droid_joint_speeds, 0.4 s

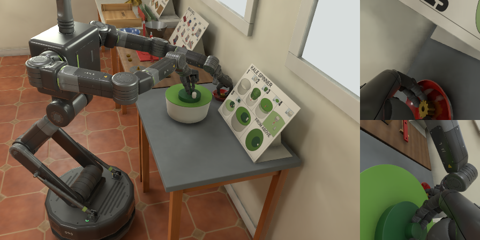R joints 90 0 -87 73 79 -52 -18, 523 180 961, 32 -2 -95, 7 100 1, 20, tips 15 25 124, 24 61 126, 6 59 125, -10 43 56, -22 42 51. L joints 71 36 -68 48 -140 62 -149, 665 432 826, -13 25 -96, -95 -30 5, 23, tips 15 -27 124, 24 -65 126, 6 -64 125, -10 -42 57, -22 -42 52. Torso joints 278. Base. Camera 770 -1120 1709, -18 80 -58, 97 25 5

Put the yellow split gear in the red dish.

[-0.01, -0.01, 0.00, -0.02, 0.00, 0.00, -0.01, 0.74, 0.000, -0.033, 0.007, 0.004, 0.023, 0.006, 0.000, 0.019, 0.006, 0.000, 0.000, 0.000, 0.000, 0.000, 0.000, -0.01, 0.00, 0.00, -0.01, 0.00, -0.01, 0.00, 0.71, -0.002, 0.020, 0.002, 0.001, -0.015, 0.002, 0.000, -0.011, 0.001, 0.000, 0.000, 0.000, 0.000, 0.000, 0.000, 0.000, 0.000, 0.000, 0.000]
